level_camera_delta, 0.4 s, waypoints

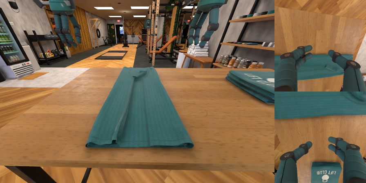R 220 21 397, -1 100 6, 1 -6 100, 43, tips 0 -31 146, 12 29 147, -12 30 147. L -257 23 454, -2 99 17, -1 -17 99, 43, tips 0 31 146, 12 -29 147, -12 -29 147. Base. Head 0 30. Camera 243, 0 50 87, 100 0 0

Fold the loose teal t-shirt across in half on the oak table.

R444547385495500499496t500501500i500499499m500498499 L578539367486501500497t500499500i500501500m500501501 B500500500 E501500
